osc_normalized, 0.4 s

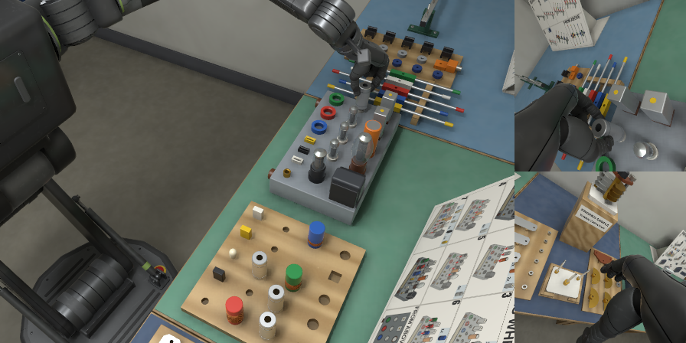R 443 -352 248, 0 0 -100, 98 -19 0, 96, tips 15 -12 123, 21 106 124, 4 106 125, -13 107 122, -28 104 102. L 528 571 106, 0 0 -100, -57 -82 0, 13, tips 15 -26 124, 15 -64 126, 7 -45 63, -10 -43 56, -22 -42 51. Base. Camera 773 -259 807, -35 54 -77, 84 54 -1

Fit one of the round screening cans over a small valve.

[0.000, 0.000, 0.000, 0.000, 0.000, 0.000, -1.00, 0.000, 0.000, 0.000, 0.000, 0.000, 0.000, 0.000, 0.000, 0.000, 0.000, 0.000, 0.000, 0.000, 0.000, 0.000, -0.003, -0.002, -0.033, 0.000, 0.000, 0.000, 1.00, 0.000, 0.000, 0.000, 0.000, 0.000, 0.000, 0.000, 0.000, 0.000, 0.000, 0.000, 0.000, 0.000, 0.000, 0.000, 0.000, 0.000, 0.000]
